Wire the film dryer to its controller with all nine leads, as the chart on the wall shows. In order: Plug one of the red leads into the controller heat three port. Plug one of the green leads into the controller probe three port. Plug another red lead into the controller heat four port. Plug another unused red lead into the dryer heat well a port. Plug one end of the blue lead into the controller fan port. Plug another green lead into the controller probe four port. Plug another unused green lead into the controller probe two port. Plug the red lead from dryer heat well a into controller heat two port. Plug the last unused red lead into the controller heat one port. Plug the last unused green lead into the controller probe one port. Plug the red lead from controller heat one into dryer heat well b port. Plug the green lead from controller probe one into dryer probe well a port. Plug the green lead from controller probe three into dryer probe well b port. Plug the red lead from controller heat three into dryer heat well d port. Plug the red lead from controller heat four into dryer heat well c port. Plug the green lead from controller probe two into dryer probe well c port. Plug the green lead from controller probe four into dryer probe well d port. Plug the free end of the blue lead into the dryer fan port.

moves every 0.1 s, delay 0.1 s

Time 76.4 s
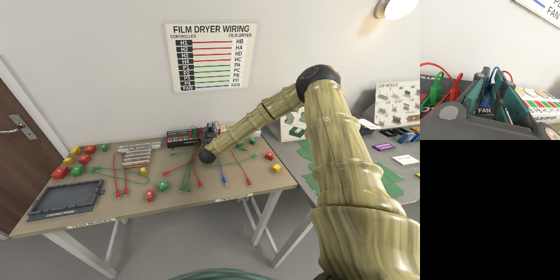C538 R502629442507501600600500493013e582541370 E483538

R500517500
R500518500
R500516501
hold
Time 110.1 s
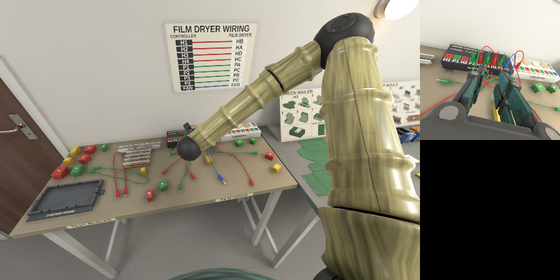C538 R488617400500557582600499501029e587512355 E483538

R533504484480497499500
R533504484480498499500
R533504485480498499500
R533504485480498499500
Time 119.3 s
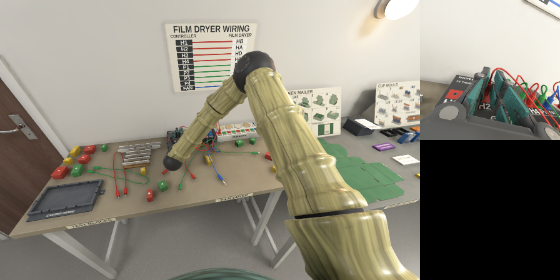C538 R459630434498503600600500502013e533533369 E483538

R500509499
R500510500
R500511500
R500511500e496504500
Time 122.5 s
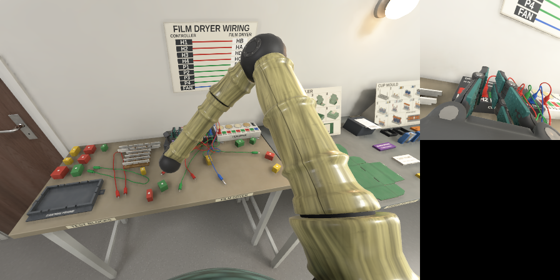C538 R458619418495509599600500505018e536522365 E483538

R486492469483494499500
R482497474482494498500
R480499476482494497511
R478500476483494497500
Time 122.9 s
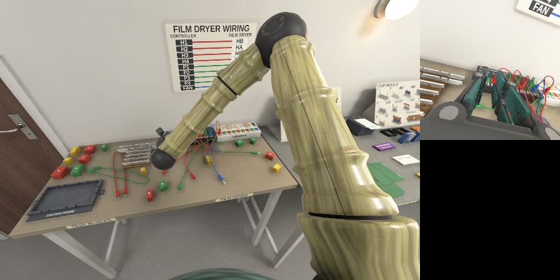C538 R452617405487533594599500513018e543512361 E483538

R478502477483494497500
R478503478482494497500
R477502479482493497500e501490493
R477503479482493496500e498491494
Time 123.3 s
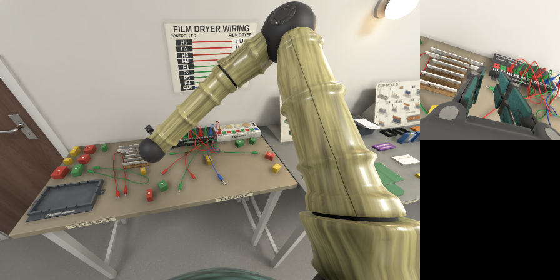C538 R443618395482556581598500522029e545508358 E483538

R476503479483494495500e496495496
R476503479483494495500e494498498
R476504480483493495500e493500499
R476504480483493495500
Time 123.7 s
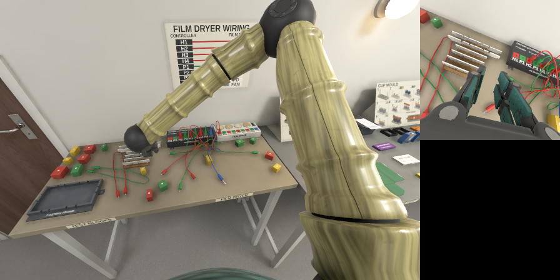C538 R433619386480576562595499531029e542505356 E483538

R476505480483494494500
R476505480483494494500
R477506480483494493500
R477506481484494493500
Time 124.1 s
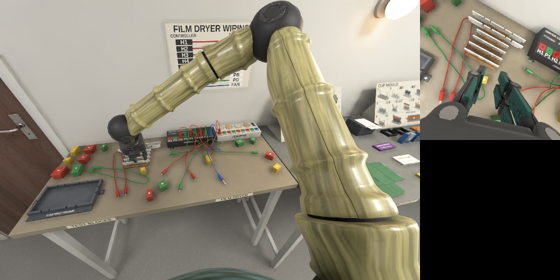C538 R423621378483590540592500540029e537508357 E483538

R477507481484494493500
R477507481484494492500
R477509480485494492500
R474513478485494492500
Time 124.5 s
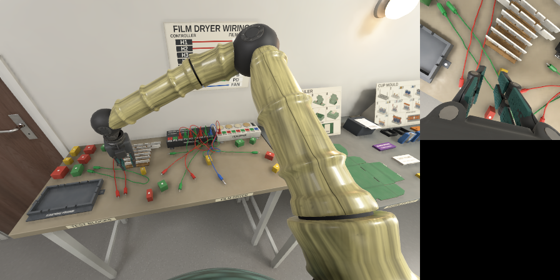C538 R412624369492598516588500548029e529518362 E483538

R472518476486494492500
R474522479491496494500
R479524482495498497500
R485520486
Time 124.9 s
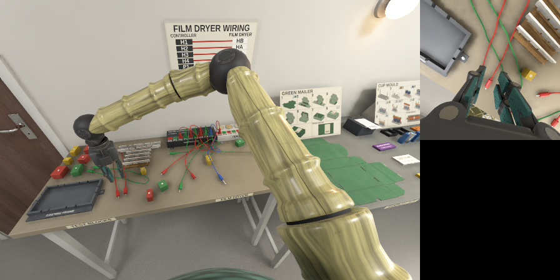C538 R400633359502600498584500554029e512532364 E483538

R491514492
R495509495
R497505497
R498502499
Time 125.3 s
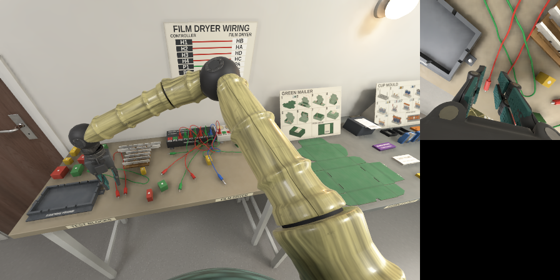C538 R397638356502600497584500554029e508535363 E483538

hold
R500500500
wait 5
R502504499500500499489
R504508498
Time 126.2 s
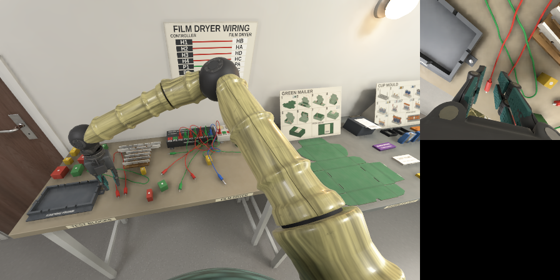C538 R397638356501600497584500554029e507536363 E483538

R505513497
R506515497
R505513497
R502510497
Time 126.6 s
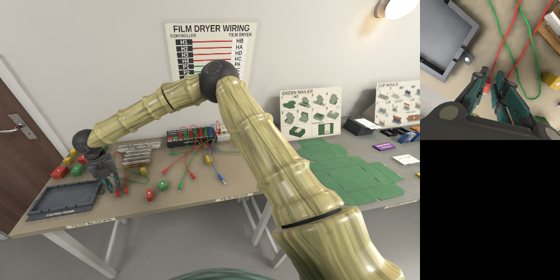C538 R399644355502600497584499554018e508538364 E483538

R501508498
R501505498
R501502499
hold
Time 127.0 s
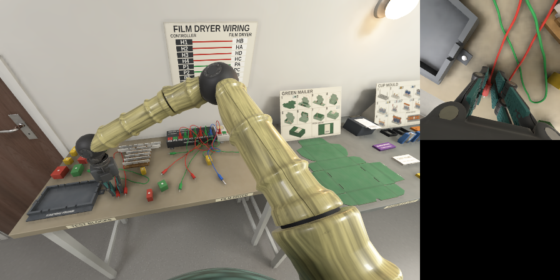C538 R400647354502600497584500554018e507539364 E483538

R500500500500500500482
hold
hold
hold
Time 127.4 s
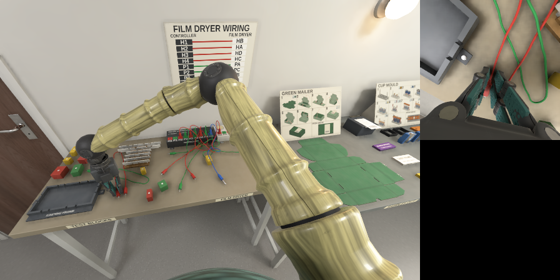C538 R400647354502600497584500554013e507539364 E483538

hold
hold
R500491500
R500480500
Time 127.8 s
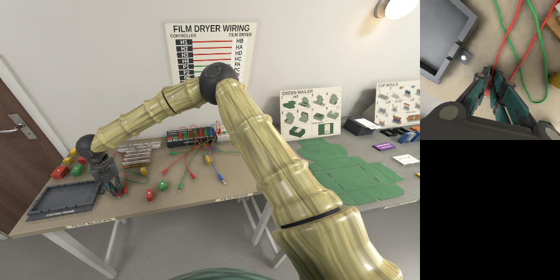C538 R400646354502600497584500554013e508538364 E483538

R501467502
R501459505
R502452510500501500500
R503449515
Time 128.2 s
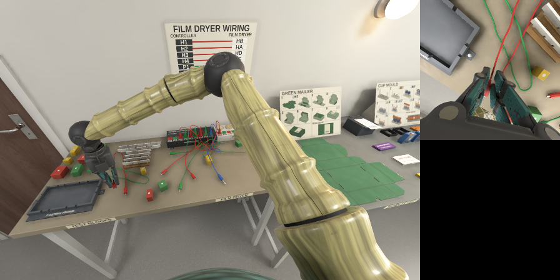C538 R401629357502600498584500554013e512530363 E483538

R504447519499502499500
R504449520499503499500
R505449521500503500500
R508449520501502500500
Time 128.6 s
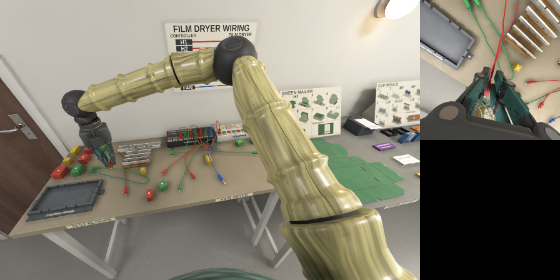C538 R403606366502600497586500551013e519521361 E483538

R514449516501502500500
R519451512501503500500
R525453508503503502500
R530455504507502503500
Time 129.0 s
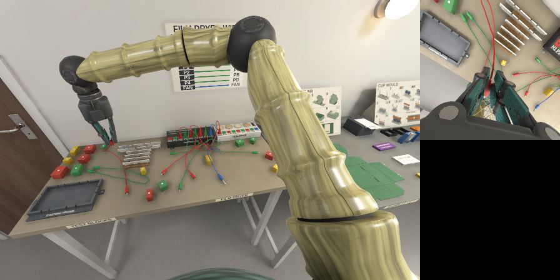C538 R409587371501600498588500548013e525514359 E483538

R536457499511501505500
R539461495514500507500
R542465491517500509500
R544469490518500509500
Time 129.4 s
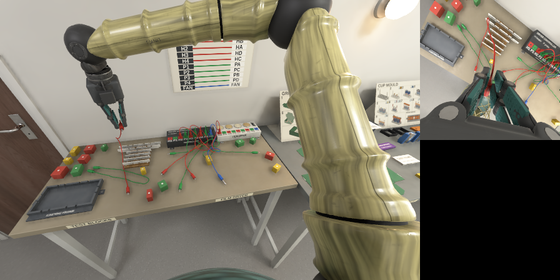C538 R425570370491598517589500547013e545500353 E483538

R546474488518501509500e563477476
R547482488518502509500
R545502493518504509500
R539523498518506509500
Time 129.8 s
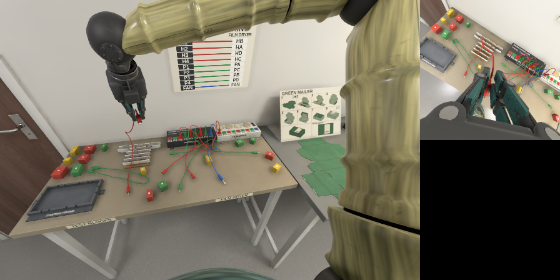C538 R447561365477585547590500544013e578488339 E483538

R523540503519506508500e510498495
R507550508519506507500e484503508
R498554513519507507500e464508517
R495553516519507507500e454515524
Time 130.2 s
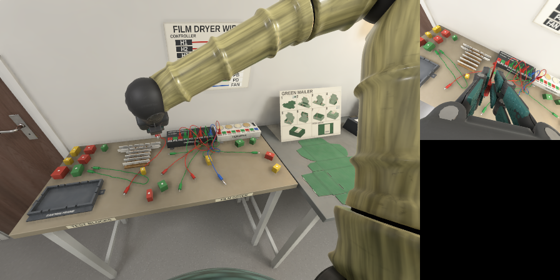C538 R453581368474565571594500535013e575489341 E483538

R495550521520507507500e448523529
R494548527521507506500e444531532
R493544534521507506500e445536531
R492538539521507505500
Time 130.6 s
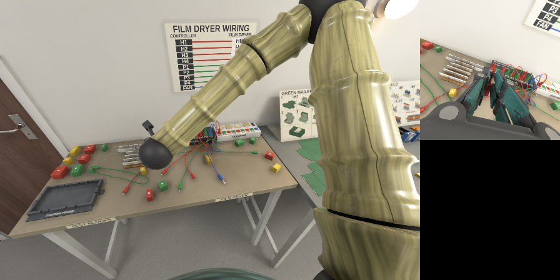C538 R452599378476543587596500527013e559497351 E483538

R493531544521506505500
R493526548520505504500
R494522552517503503500e471533516
R493520553513501502500e479530513
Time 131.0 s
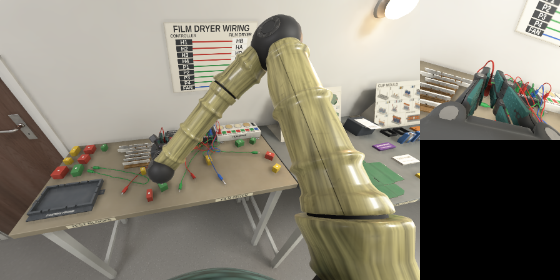C538 R449613400481511597598500519013e538517363 E483538

R493520552508501502500e486525511
R493521550504501501500
R493519545
R494517538
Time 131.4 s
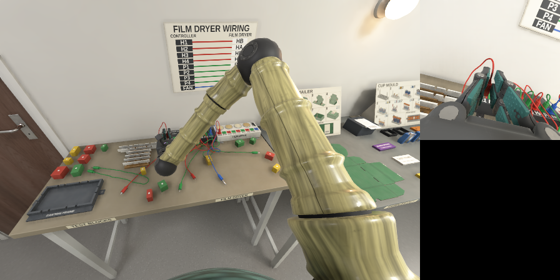C538 R446622421481503598598501519013e534527367 E483538

R496514528
R497512520
R497508512e495507502
R498505507e495503500
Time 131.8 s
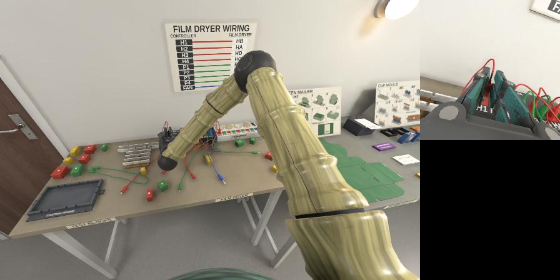C538 R445627430481503598598500519013e533532369 E483538

hold
hold
hold
hold
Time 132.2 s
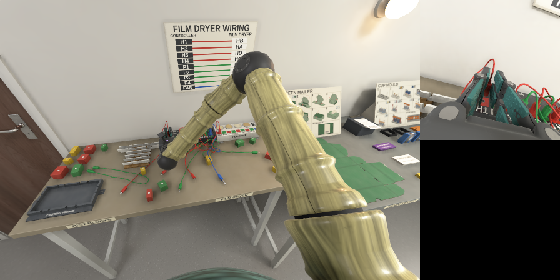C538 R444627431481503598598500519013e532533369 E483538

hold
R500500500
hold
hold
hold
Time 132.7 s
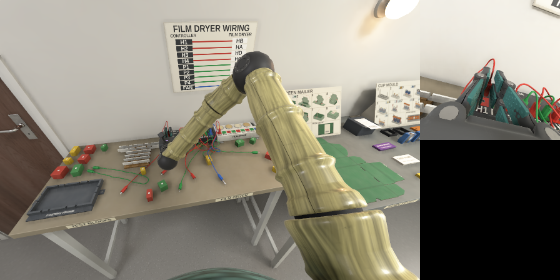C538 R444627431481503598598500519013e532533369 E483538

hold
hold
hold
R500503500
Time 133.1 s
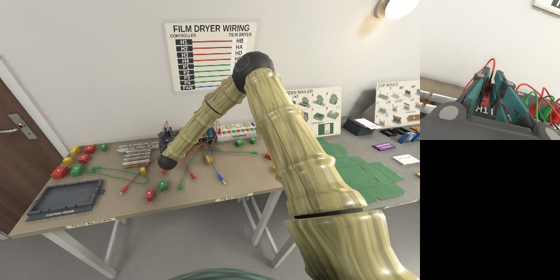C538 R444627431481503598598500519013e532533369 E483538

R500505501
R500506501
R499506500
R500507500
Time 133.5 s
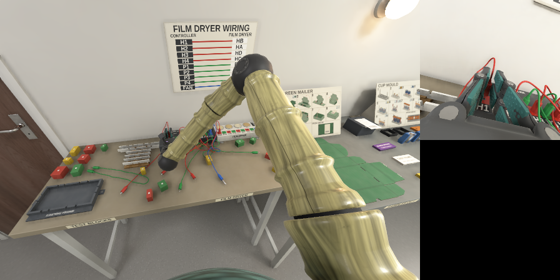C538 R444629431481503598598500519013e532534370 E483538

R500508500
R500509500
R500510501
R500511501
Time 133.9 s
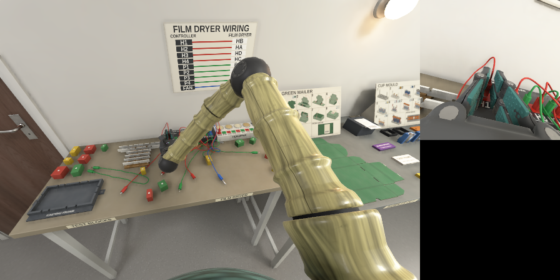C538 R444631431482502598598500518013e531536371 E483538

R500511501
R500509501
R500508501
R500504501
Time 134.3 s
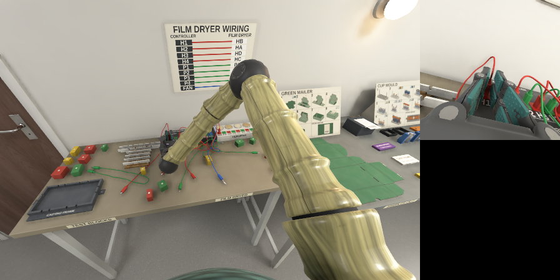C538 R444632432482501598598500518013e530538371 E483538

R500500501
R500499501
hold
hold
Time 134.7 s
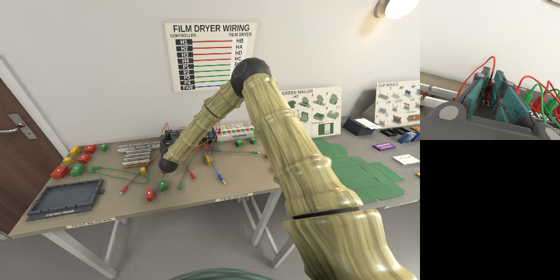C538 R444632431481504598598500519013e531537371 E483538

R500499500501500500510
R500499500501500500505
hold
hold
R500498496
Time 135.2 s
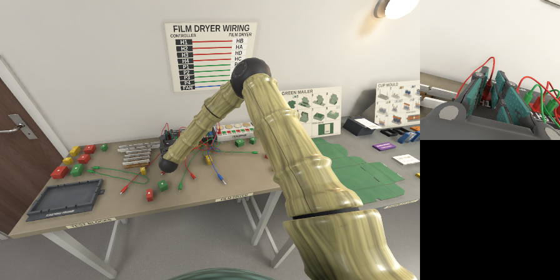C538 R445632431481503598598500519018e531537371 E483538

R501493490
R503484482499500500500e504481494
R505474477496500499500
R505472474490500498500
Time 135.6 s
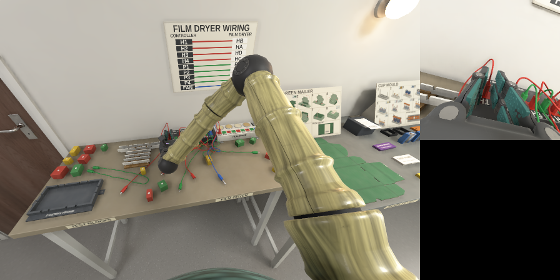C538 R445629427481503598598500519018e532533369 E483538

R505477472480500496500
R502484472474500495500
R496488473471500494500e522464483
R487492476471501494500
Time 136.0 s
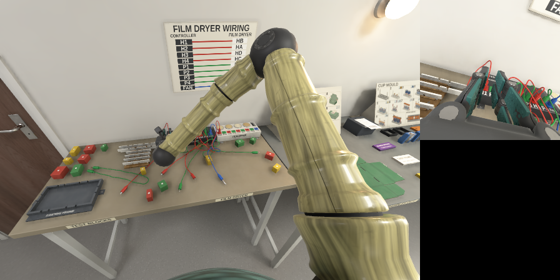C538 R447619415482529594598500519018e543518364 E483538

R480494480471502495500
R477497484471504496511
R476497487471508496500
R475497488472511497500
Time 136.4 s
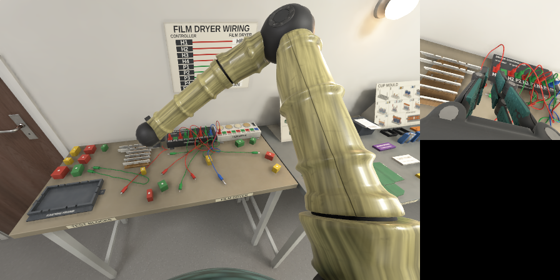C538 R440617407489566574599500515021e544509359 E483538

R475498489474514499500
R477500491476516501500
R478501492476517502500
R478500492476517503500
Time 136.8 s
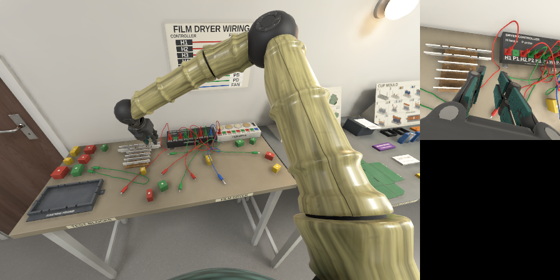C538 R430616402502589545600500495029e536513360 E483538

R477500493477518504500
R476501494479519506500
R473501493481521507500
R470501492486523506500
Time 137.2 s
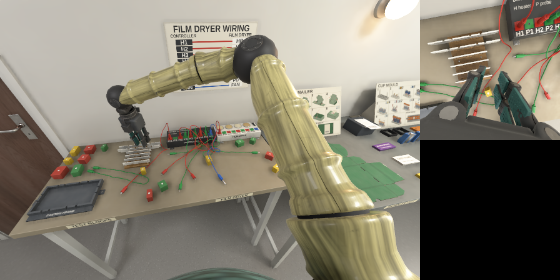C538 R420616399504599511595500468029e530525365 E483538

R467501492493526504500
R464502492498528502500
R463503492500529501500
R464504493500529501500
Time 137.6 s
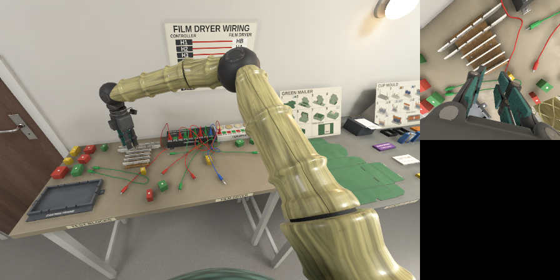C538 R406617396498600497576499435029e519530365 E483538

R465505493500528501500
R465507492501528500500
R465510492501528500500
R465514493500529501500
